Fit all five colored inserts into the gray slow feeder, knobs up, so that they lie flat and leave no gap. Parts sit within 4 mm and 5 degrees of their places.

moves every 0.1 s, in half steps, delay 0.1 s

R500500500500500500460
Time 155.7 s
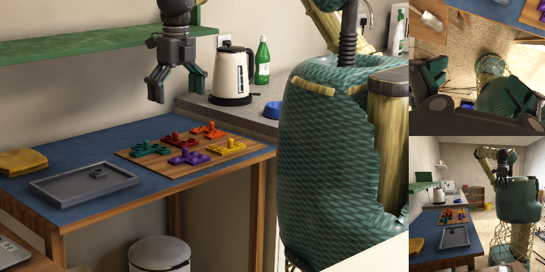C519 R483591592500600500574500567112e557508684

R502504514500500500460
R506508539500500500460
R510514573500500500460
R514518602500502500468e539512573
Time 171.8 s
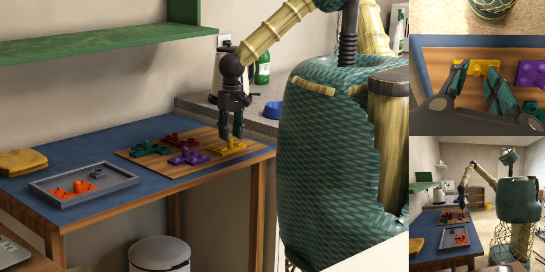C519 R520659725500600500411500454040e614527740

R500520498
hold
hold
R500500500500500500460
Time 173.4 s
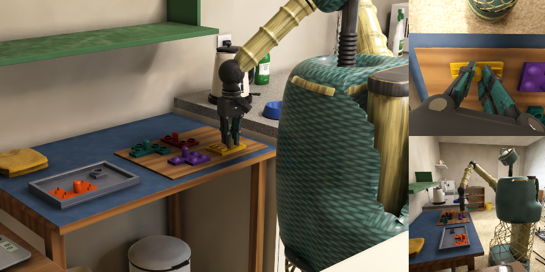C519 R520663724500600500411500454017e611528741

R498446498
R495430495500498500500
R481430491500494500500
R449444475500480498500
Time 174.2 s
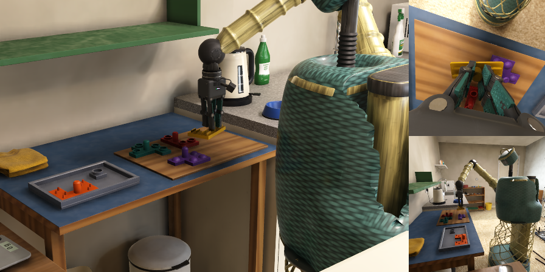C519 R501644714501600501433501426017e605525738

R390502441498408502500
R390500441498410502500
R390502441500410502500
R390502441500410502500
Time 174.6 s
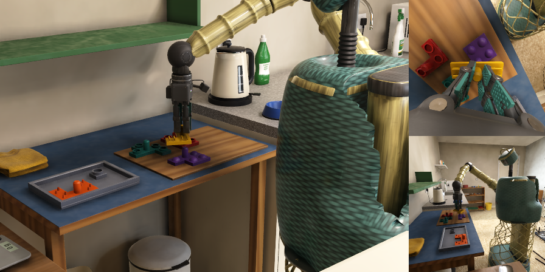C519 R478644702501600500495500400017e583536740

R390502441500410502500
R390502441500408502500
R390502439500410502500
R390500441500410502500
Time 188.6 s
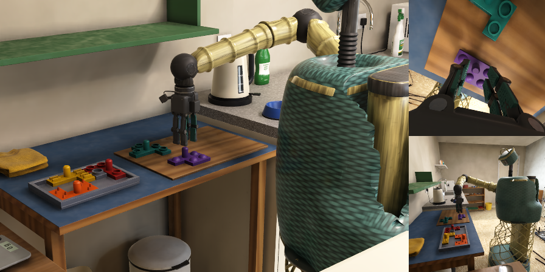C519 R483653703500600500554500584040e585573761

R499520496
R499540496
R501546496
R500538498
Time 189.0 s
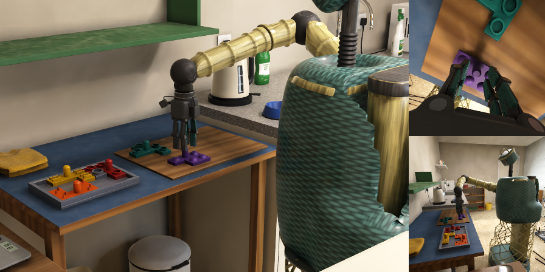C519 R482659702500600501554499584040e584575762

R500522498
hold
hold
R500500500500500500460
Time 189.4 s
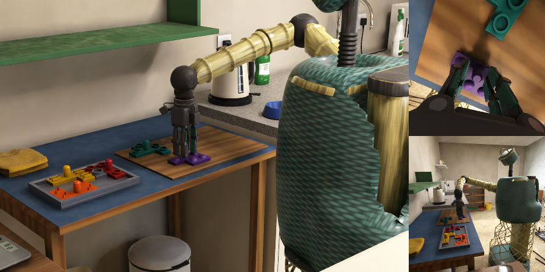C519 R482663702500600500554500584040e583577762

hold
hold
hold
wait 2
R500474500
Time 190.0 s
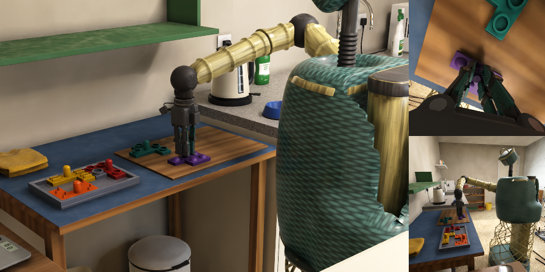C519 R482663702500600500554500584017e583577762

R498446500
R495428495500506500500
R488426486500518500500e498466488
R472442471500544500500
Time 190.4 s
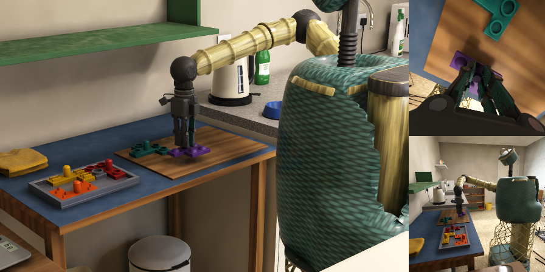C519 R482654702500600500556500583017e584572761

R458462457500568500500
R451480451500584498500
R451490451500588500500
R455496454500590502500
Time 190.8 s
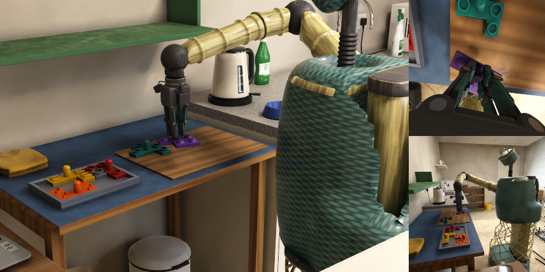C519 R474645694501600501586499550017e576564754

R457498454500590502500
R455500452500592500500
R451500451500590500500
R453500452500590500500
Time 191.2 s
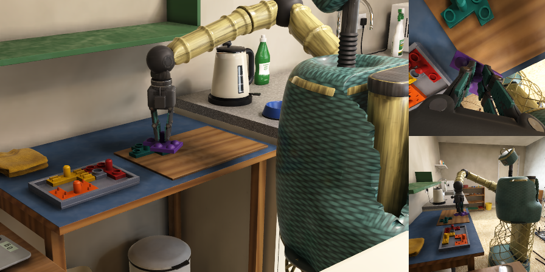C519 R465644684500600500599500485017e564556745

R455498454500590502500
R457498454502590502500
R455498452500590502500
R453498452500590500500
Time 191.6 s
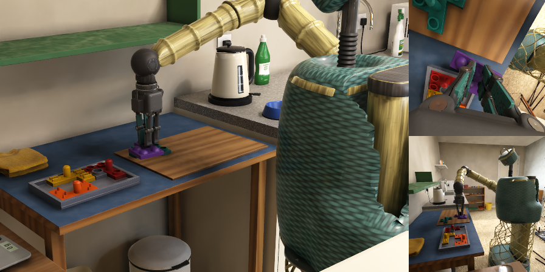C519 R455645674500600501568500427017e552549732

R453498454500590500500
R455500454500590502500
R455500452502590502500e458464420
R452502449502590502500e455468414
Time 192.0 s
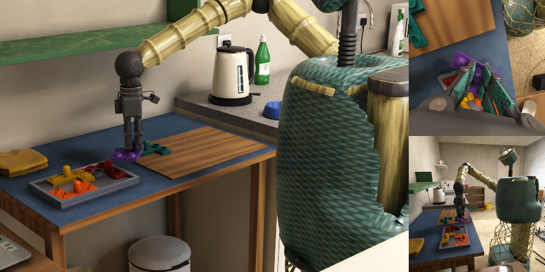C519 R445645663501600500508500400017e542542718

R450504447500584502500e455476416
R455512454500560500500
R463516464500536500500
R479516478500516502500
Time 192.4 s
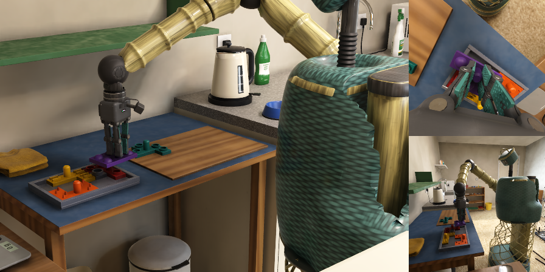C519 R434646653501600501451501413017e532538700

R493510493
hold
R502500500
hold
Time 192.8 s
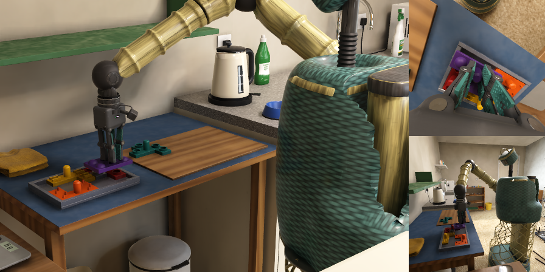C519 R432649650500600500445500416017e529539697

hold
R500524498
R502546498
R500550498
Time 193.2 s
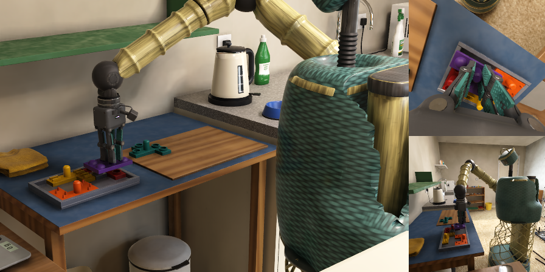C519 R432650650500600500445500416017e529540697

R500536500
R502528498
R500522500
R500520500
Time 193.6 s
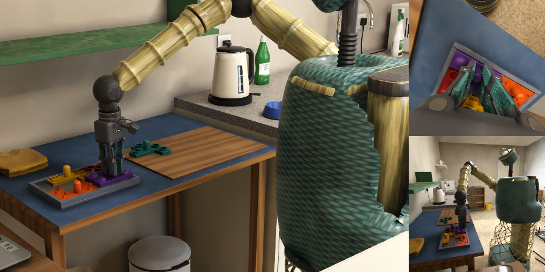C519 R432660650500600500445500416017e526544697

R502520500
R502510500
hold
hold
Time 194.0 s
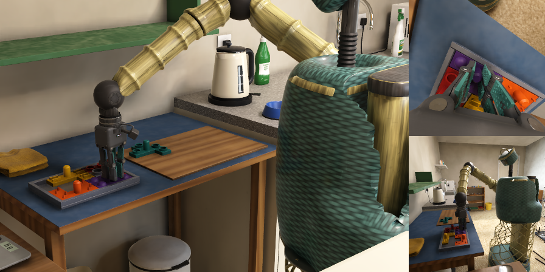C519 R432663650500600501445500416017e525545697

R500504500500500500523
hold
hold
hold
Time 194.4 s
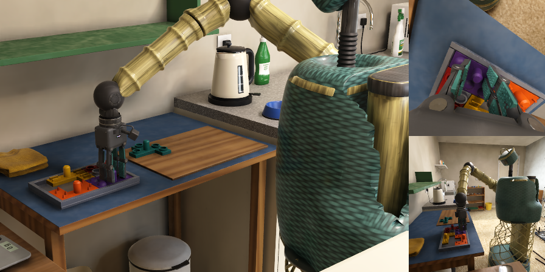C519 R432663650500600501446500416040e525545697

R500484498
R500460498e513480496
R504446511e522474504
R509446532e530474517
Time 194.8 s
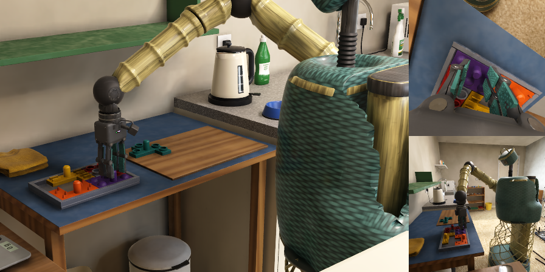C519 R432658650500600501445500416040e526543697

R516460563
R524478599
R532490625
R534496635
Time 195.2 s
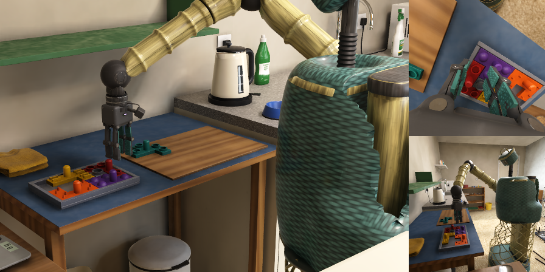C519 R436651666500600500445500416040e534539705

R534500635e557506570
R536500636500500498500e558508566
R535502631e556512564
R533504633e553516561
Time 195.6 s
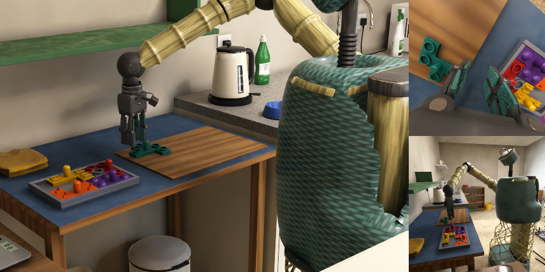C519 R443650695500600500446500416040e547541721

R528508612
R521512584
R512514551
R505512521
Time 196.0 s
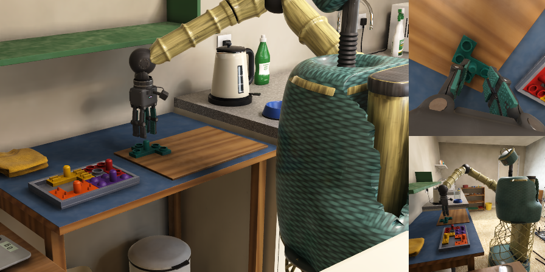C519 R449652717500600500445500416040e557544733

hold
R500502498
hold
hold
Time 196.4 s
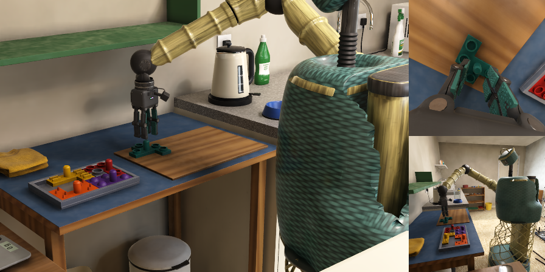C519 R449654719500600500446500416040e557546734

hold
R498520498
R498538498
R498544498
R500536498
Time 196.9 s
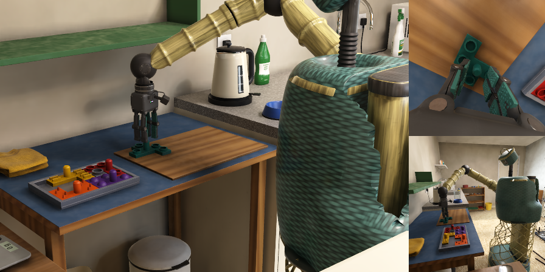C519 R449658719500600500445500416040e556547734

R502522498
hold
hold
R500498500500500500460
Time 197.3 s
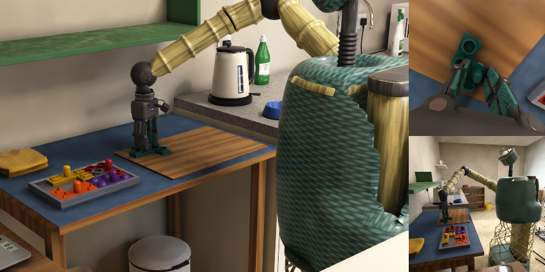C519 R449663719500600500446500416040e555550735

hold
hold
hold
hold
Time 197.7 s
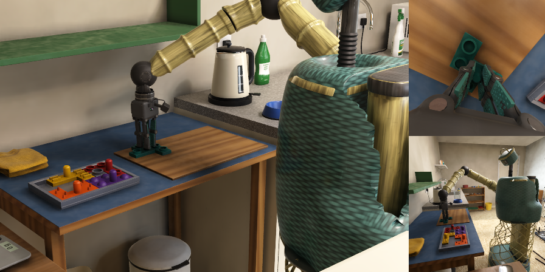C519 R449663719500600500446500416017e555550735

hold
R500472498
R498446498500498500500
R495426491500494500500
R491428480500486500500
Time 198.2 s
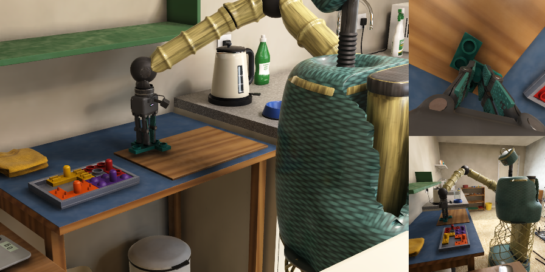C519 R449657718500600500446500416017e556547735

R473444457500462500500e487488482
R456466436500434500500e465510480
R447486426500418498500
R449494431500412500500
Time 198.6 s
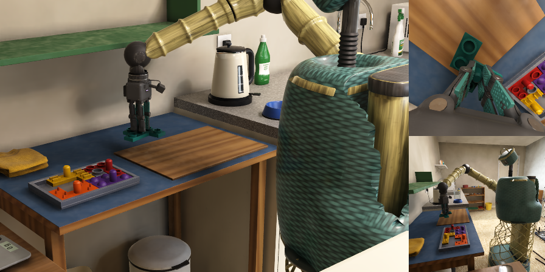C519 R444645710500600500472500404017e554545731

R450498433500408500500
R453500431500408500500
R451502431500408500500
R451502431498406500500
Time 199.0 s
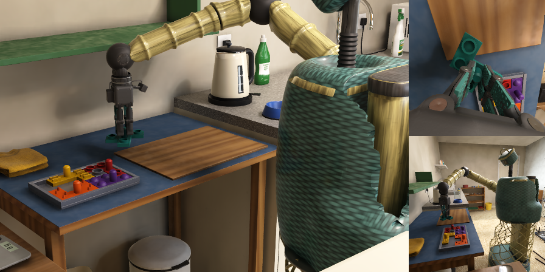C519 R433645695501600501537500407017e543554729

R452500433498408502500e449538475
R452500433500408502500e450534470
R451498431500406500500e447536463
R451500431500408500500
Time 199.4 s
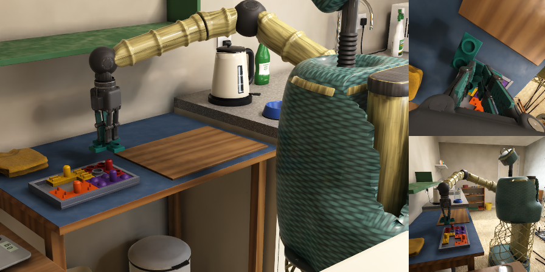C519 R423645681500600500588500453017e532563723

R451500431500408500500
R453500431500408502500
R453500431500408502500
R451502431500408500500
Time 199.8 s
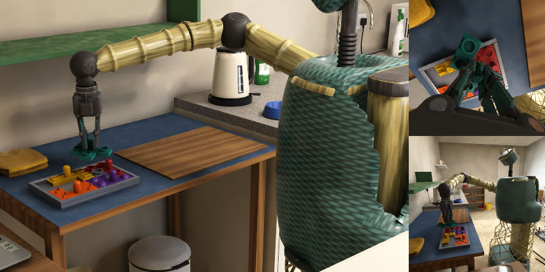C519 R412645666501600500598499520017e521571714

R447504428500410500500
R447506426500418502500
R454510434500442502500
R466516450502470502500
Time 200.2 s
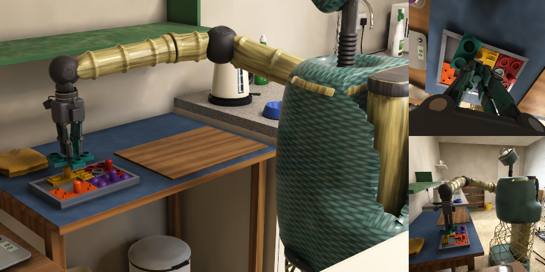C519 R401646651501600500566500575017e510580701

R482516473502488502500
R495510491
hold
hold
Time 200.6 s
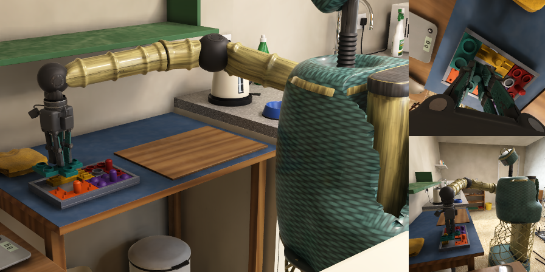C519 R396649644500600501555499584017e505584694

hold
R500522498
R500544498
R500548498e496520501
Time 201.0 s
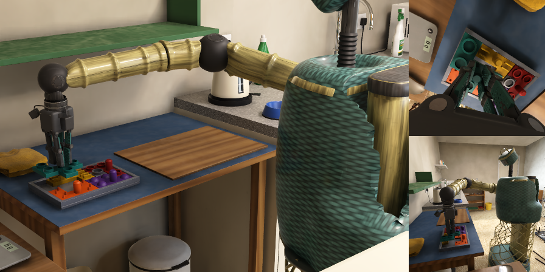C519 R396650644500600501555499584017e505584694

R500538500e498514502
R502526500e498510502
R502520500e498510502
R500520500e500510502
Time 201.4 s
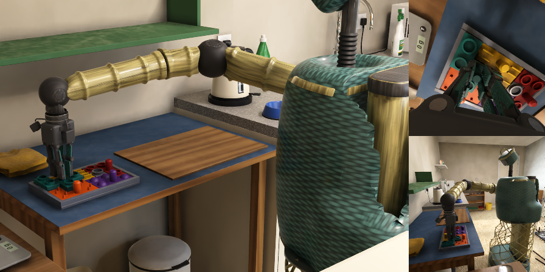C519 R396659644500600501555499584017e505588694

R500518500e500510502
R502510500e498502500
hold
hold
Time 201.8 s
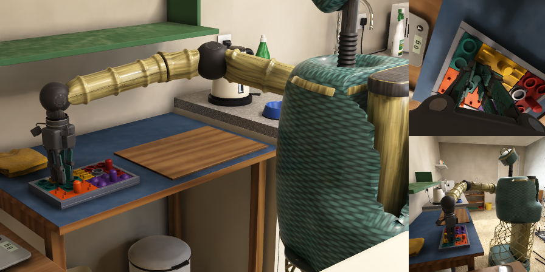C519 R396662644500600501555500584017e504590694

R500504498500500500523
hold
hold
hold
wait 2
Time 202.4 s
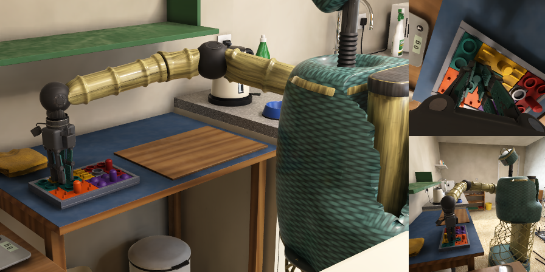C519 R396662644500600501555500584019e504589694

R500502500
hold
R500494500
R500476500
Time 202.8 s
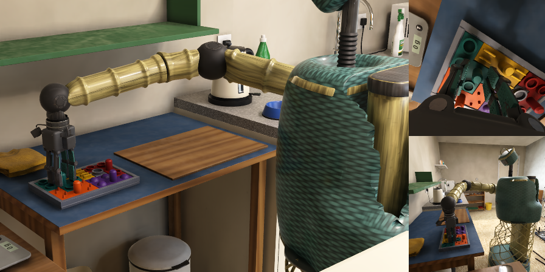C519 R396663644500600501555500584040e504590694

R502454500500500500540
R510430500500500500540
R520416499500500500540
R538412500500500500540
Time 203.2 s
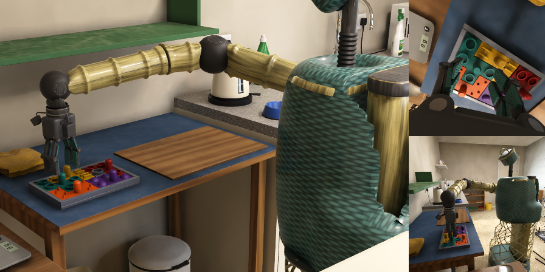C519 R398652643500600501555500584078e506585695

R553422501498500498527
R551440500
R536462500
R518482499500500500500
